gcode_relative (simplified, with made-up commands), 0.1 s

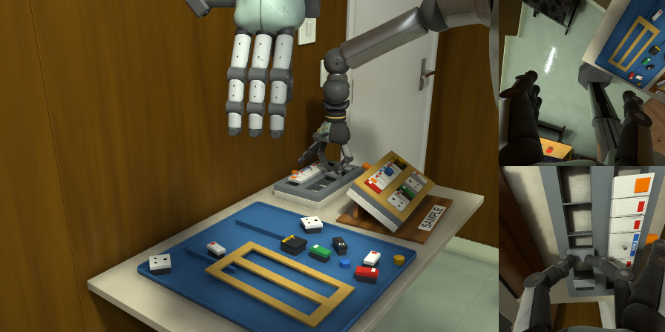R 433 -574 67, 0 0 -100, 92 -39 0, 12, tips 0 -18 144, 23 101 131, 0 12 143, -23 101 131. L 416 249 456, 0 0 -100, 0 -100 0, 126, tips 0 76 145, 23 -74 147, 0 -74 147, -23 -74 147. Base. Camera 279 814 598, 27 -90 -35, -96 -28 -2

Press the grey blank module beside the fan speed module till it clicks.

T1 G91 G1 X0.0 Y0.0 Z0.0 A0.0 B0.0 C0.0 S0.0
T1 M100 (index) 0.0 -1.8 1.7
